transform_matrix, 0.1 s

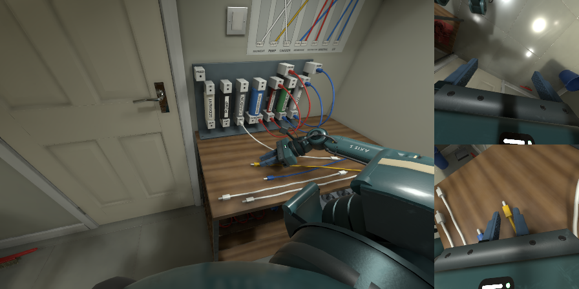R 354 -449 35, 55 51 -66, 68 -74 0, 27. L 301 379 210, 0 0 -100, 1 100 0, 110. Base. Head -34 38. Camera 101 -48 460, 65 -44 -61, -56 -83 0
right matrix: 0.491 0.676 0.550 0.354 0.448 -0.737 0.506 -0.449 0.747 -0.002 -0.664 0.035; gripper: 0.027
left matrix: -1.000 0.007 0.002 0.301 0.007 1.000 -0.005 0.379 -0.002 -0.005 -1.000 0.210; gripper: 0.110
base: 0.000 0.000 0.000
head: -0.591 0.662

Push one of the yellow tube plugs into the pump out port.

right matrix: 0.498 0.670 0.551 0.363 0.441 -0.742 0.504 -0.441 0.747 -0.008 -0.665 0.019
left matrix: -1.000 0.007 0.002 0.301 0.007 1.000 -0.005 0.378 -0.002 -0.005 -1.000 0.210
